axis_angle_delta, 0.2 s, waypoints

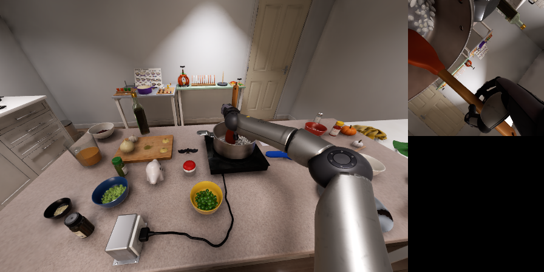R 742 -221 1180, 67 -72 -18, 73 68 0, 7, tips 13 25 90, 15 52 91, 5 38 53, -8 37 47. Base. Head -6 35. Camera 138 -11 1466, 81 -8 -58, -10 -99 0

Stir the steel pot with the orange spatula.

position: 2.9 -1.3 0.0; rotation: -0.28 0.66 0.69 0.1; gripper: 0.0; thumb: 0.5 2.3 -1.4; index: 0.5 -2.3 -1.6; middle: 0.0 0.0 0.0; ring: 0.0 0.0 0.0
base: 0.0 0.0 0.0
